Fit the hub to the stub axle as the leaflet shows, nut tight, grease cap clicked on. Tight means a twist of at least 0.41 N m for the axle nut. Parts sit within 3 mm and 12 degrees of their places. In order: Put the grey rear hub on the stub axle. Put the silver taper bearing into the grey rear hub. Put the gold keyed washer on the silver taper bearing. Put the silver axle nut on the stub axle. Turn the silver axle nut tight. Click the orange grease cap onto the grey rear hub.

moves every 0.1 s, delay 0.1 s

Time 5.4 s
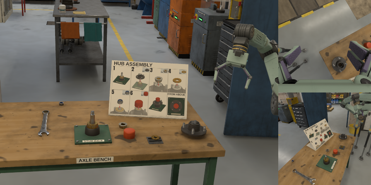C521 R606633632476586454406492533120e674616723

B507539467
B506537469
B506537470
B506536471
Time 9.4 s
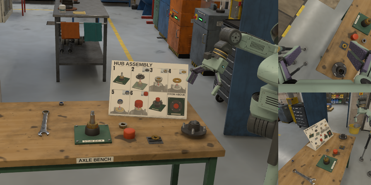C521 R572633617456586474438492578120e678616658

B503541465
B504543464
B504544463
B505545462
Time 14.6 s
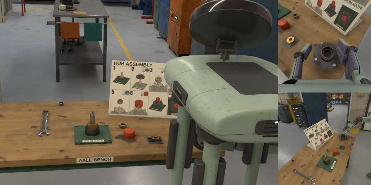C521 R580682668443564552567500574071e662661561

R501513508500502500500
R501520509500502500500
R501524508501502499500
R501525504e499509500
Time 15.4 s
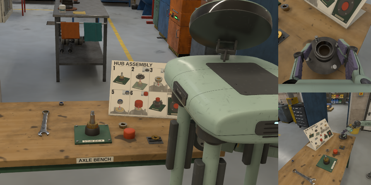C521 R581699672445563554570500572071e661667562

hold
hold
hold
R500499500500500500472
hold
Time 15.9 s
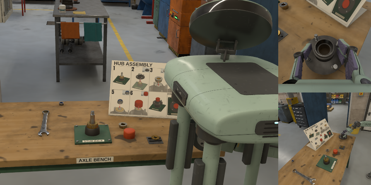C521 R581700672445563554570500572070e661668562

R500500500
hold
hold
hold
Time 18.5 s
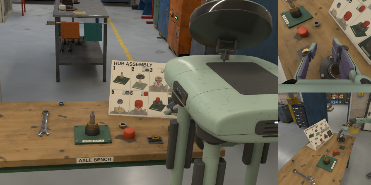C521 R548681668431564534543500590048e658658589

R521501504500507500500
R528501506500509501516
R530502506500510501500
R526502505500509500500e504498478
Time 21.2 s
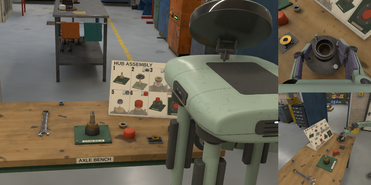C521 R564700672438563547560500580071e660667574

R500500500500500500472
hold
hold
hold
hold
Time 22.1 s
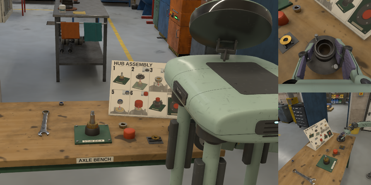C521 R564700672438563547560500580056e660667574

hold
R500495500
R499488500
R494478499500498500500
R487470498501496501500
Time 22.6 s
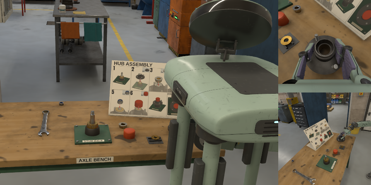C521 R564698672439564546560500580056e660666575

R478468496501493501500e497488520
R468470495501490501500e495486526
R459475495501488501500e492488534
R455481495501487501500e489493539
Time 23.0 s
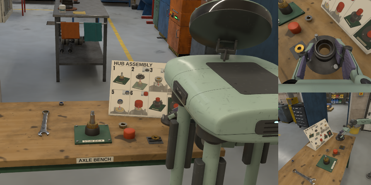C521 R552686670433564538550500587056e659660584

R455483494501486501500
R454481494501486501500
R455481494501486501500e481493541
R453481494501486501500e475492544
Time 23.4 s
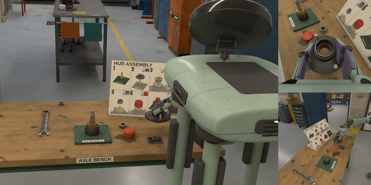C521 R532680668427564523530500595056e653658602

R454482494500486500500e473493543
R454481494500486501500e471493541
R456482494501487501500
R454481494501487501500
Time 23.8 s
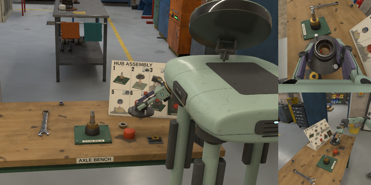C521 R512674665423564507509500600056e640654620

R454481494501486501500
R454481494500486501500e458495534
R456481495500487501500e457492530
R455481494500486501500e454495528
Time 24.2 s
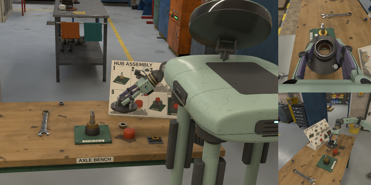C521 R491667662424564490488500599056e623652636

R455481494501486501500e452497525
R455482494501487501500e451493521
R459486495500488501500e452496517
R463490495500489501500e455497513
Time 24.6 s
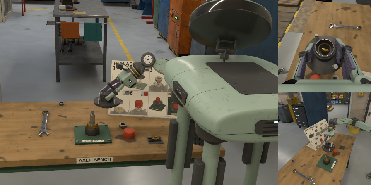C521 R469661659428564473465500594056e595649649

R472499497500492501500e467502509
R481506498500495501500e479506505
R492509499500497501500e491507502
R499508499e500507500
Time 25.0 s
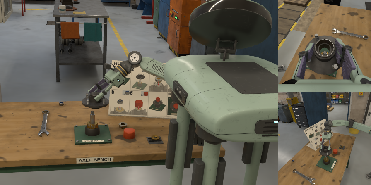C521 R460663658431564466456500590056e585650651

R502503500e503503500
Re502500500
hold
hold
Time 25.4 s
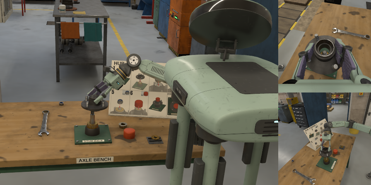C521 R460666658431564466456500590056e585652651

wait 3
R502495499
hold
hold
R501495500
hold
R499498499
R494502497500501501500
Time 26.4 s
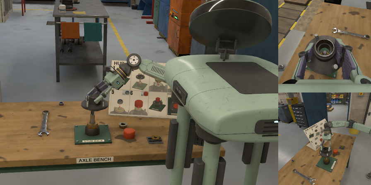C521 R460665657431564466456500590056e585652651

R493508497
R497516498
R501523500e505512499
R502528500e504514499
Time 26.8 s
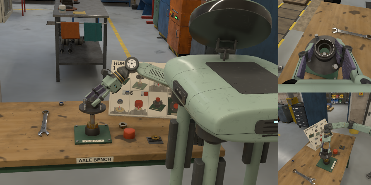C521 R457670656430563467457500590056e584655651

R502527500e503515499
R501524499e503515498
R502520500e501513499
R501512500e502507499
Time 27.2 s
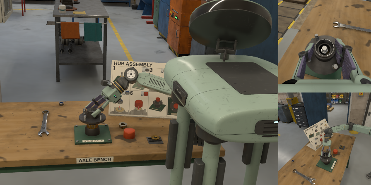C521 R457684657430563467457500590056e585661651

R502506500
R502500499
hold
hold
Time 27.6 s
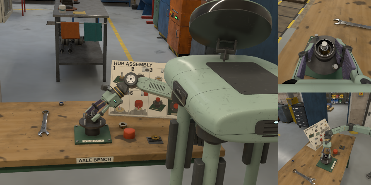C521 R457688657430563467457500590056e585664651

R501497500
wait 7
R501496500500500501511
R500499500500500500500
hold
hold
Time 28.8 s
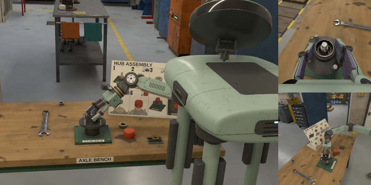C521 R457687657430563467457499590062e585663651

hold
R501497499
R500491499
R500479500
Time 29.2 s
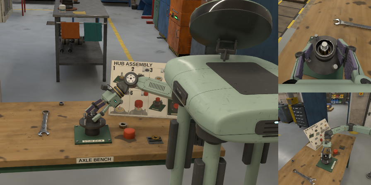C521 R457687656430563467457500590067e585663651

R500465500
R502456501501499498500e496471502
R506455503502497496496e491468502
R513467507504492492500e487470501
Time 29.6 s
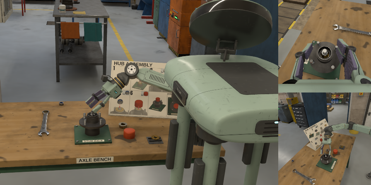C521 R458674657431564467456500590067e584656651

R521483512507487488493e483470501
R527500516510483484500e481471499
R532510520514480481500
R535515522517478481500
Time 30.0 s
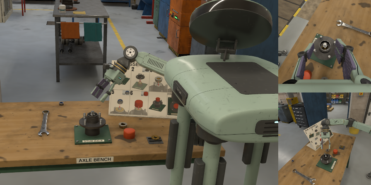C521 R466665662449578464441499581059e578643651

R536516522518478482500
R536518523519478483500
R535518523520478484497e501483496
R532523521520480487500e509488497
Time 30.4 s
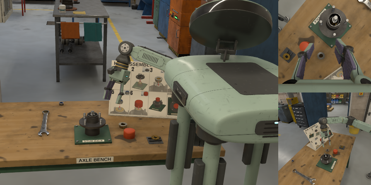C521 R481671671481595476418499558059e572635650

R526530517517484491500e514497499
R517536512512489494500
R510540507507494497500
R504536503503497499500
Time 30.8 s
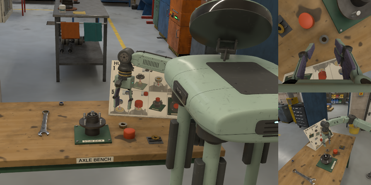C521 R492683679498600498407499536056e577633650

R501525501
R500513500
hold
hold
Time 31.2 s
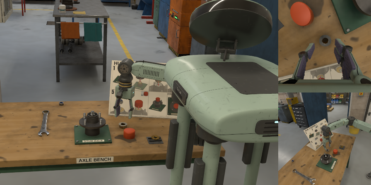C521 R493695680499600500406499533056e579639651

hold
hold
hold
R499501500
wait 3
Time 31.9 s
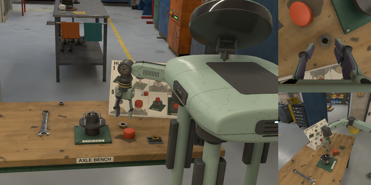C521 R492695680499600500406499533056e579639651

R499506500e499500500
R499514500e498504501
R499519501500500499500e498507501
R500520501e497509502
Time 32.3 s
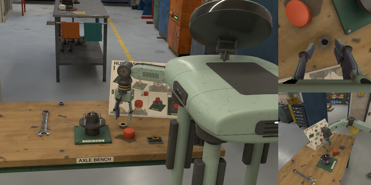C521 R492699680500600500406500533056e578640651

R500516500e500507501
R500510500
R500505500
hold
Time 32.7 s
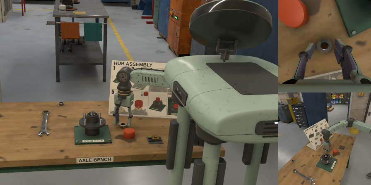C521 R492705680500600500406500533056e578643651

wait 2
R500499500500500500481
hold
R500500500
hold
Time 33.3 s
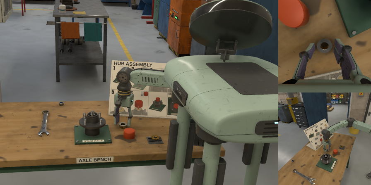C521 R492705680500600500406500533047e578643651

hold
hold
hold
R500500500500500500493
hold
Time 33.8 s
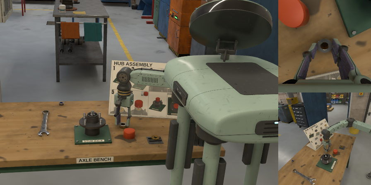C521 R492705680500600500406500533042e578643651

hold
R500500500500500500504
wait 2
R500493500
R500484500
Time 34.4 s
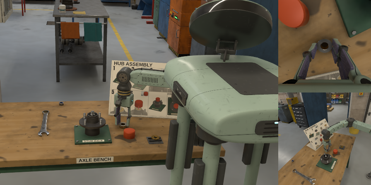C521 R492705680500600500406500533042e578643651

R500469500
R500456500500499500500e497479497
R495448497500496500500e492474496
R489448493500491500500e487474495
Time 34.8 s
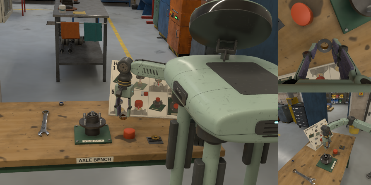C521 R492690680500600500405500532042e578638650

R478454486500483500500e477479496
R470462481500475500500e470483496
R463468477500469499500
R459471474500466500500
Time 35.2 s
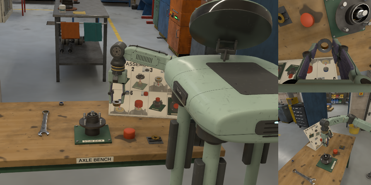C521 R482671673500600500400500503042e569628648

R458474473500465500500
R459476474500466500500e460491490
R464487477500470500500e467494490
R471499481500475501500
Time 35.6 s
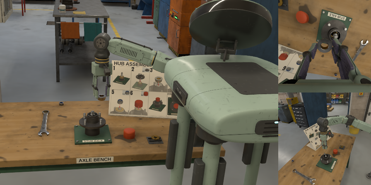C521 R464660661500600500411500454042e551625645

R480515488500483501500
R489526494500491501500
R496526497
R499519499500499500500
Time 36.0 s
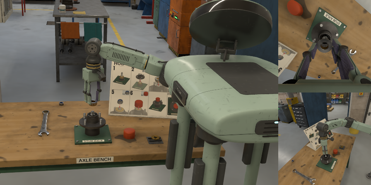C521 R457668656500600500424500435042e544628644

R500509500
hold
hold
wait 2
R500503501
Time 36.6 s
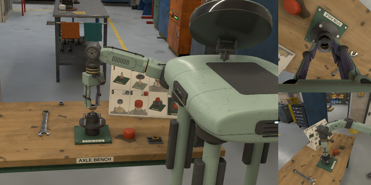C521 R457671656500600500424500435042e544631645

R500507501
R500510500e502501501
R500511500
R500511500
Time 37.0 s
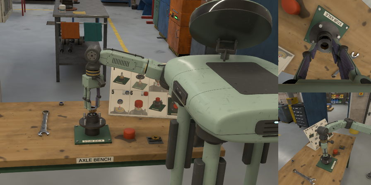C521 R457675656500600500424500435042e544631645

R501513500
R500512500
R500511500
R500510501
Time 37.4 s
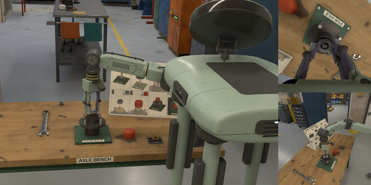C521 R457680656500600500424500435042e545634646

R500507501
hold
hold
R500502501500500500511
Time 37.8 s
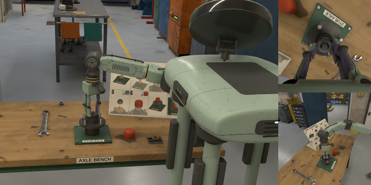C521 R457682656500600500424500435042e545635646

hold
hold
hold
hold
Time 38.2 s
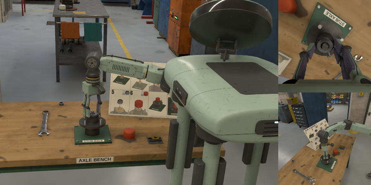C521 R457683657500600500424500435053e545636646

hold
R500493500
R501485500
R502473499500499500500e499484496
R505466499500497500500
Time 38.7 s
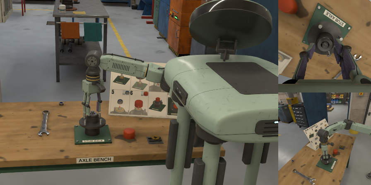C521 R457679657500600500424500435053e545634646

R515470498500491500500
R527481498500484500500
R540497497500476499500
R549511496500471499500e550507509
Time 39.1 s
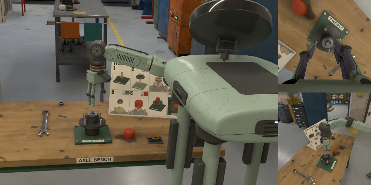C521 R465667656500600500437500423053e555629647

R555518495500468500500e558507507
R556520495499467500500e560505502
R556522495499466499500e559507498
R557523494499466499500
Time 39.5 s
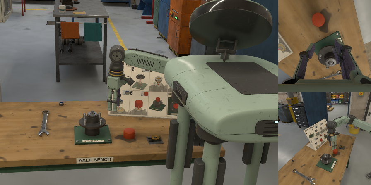C521 R486673655499600501474501404053e575631649

R556522494499466499500e556520493
R557522495499466500500e557511486
R556523495500466499500e557507481
R553523495500468499500e551515480
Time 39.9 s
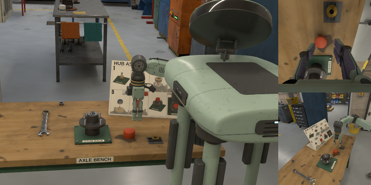C521 R511683653499600500525501403053e600637646

R544523496499473499500
R534523497499480499500
R520519498500488499500
R509514498500494500500
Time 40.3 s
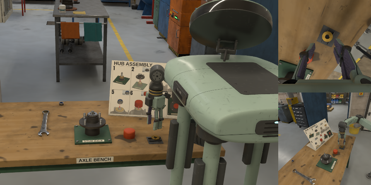C521 R530693651500600500561501420053e619645638

R503507500
hold
R500500500
hold
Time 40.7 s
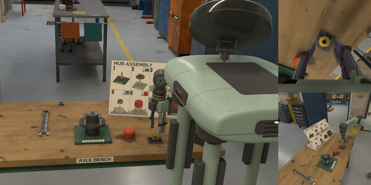C521 R532697651500600500565501424053e621648637

R500501500
R500506500
R499513500499500499500
R499518499
R499520499e501506500
